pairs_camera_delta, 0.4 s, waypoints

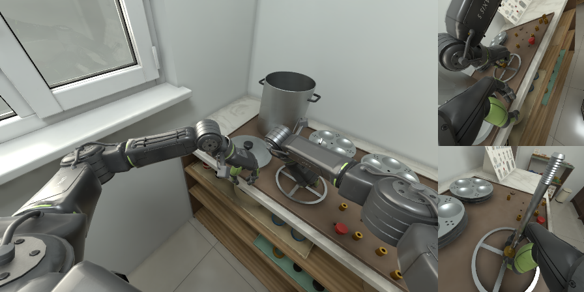R 302 110 658, 23 43 87, 70 55 -46, 21, tips 14 27 124, 24 62 125, 6 65 126, -10 42 56, -22 42 51. L 78 113 599, 0 73 68, -98 13 -14, 24, tips 15 -27 124, 24 -66 125, 6 -66 125, -10 -40 66, -21 -39 60. Base. Camera 1438, 0 -73 -68

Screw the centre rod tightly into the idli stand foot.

R: position x=-2 y=-1 z=+1 rotation rx=+0.2 ry=+10.9 rz=+10.6 grip=-15 thumb thumb_x=+2 thumb_y=+8 thumb_z=-2 index index_x=-1 index_y=-5 index_z=-2 middle middle_x=+1 middle_y=-8 middle_z=-3 ring ring_x=+0 ring_y=+0 ring_z=+0 little little_x=+1 little_y=-1 little_z=+1 | L: position x=+0 y=+0 z=+0 grip=+1 thumb thumb_x=+0 thumb_y=+0 thumb_z=+0 index index_x=+0 index_y=+0 index_z=+0 middle middle_x=+1 middle_y=+0 middle_z=+0 ring ring_x=+0 ring_y=+0 ring_z=+0 little little_x=+0 little_y=+0 little_z=+0 | base forward=+0 left=+0 turn_left=+0.0
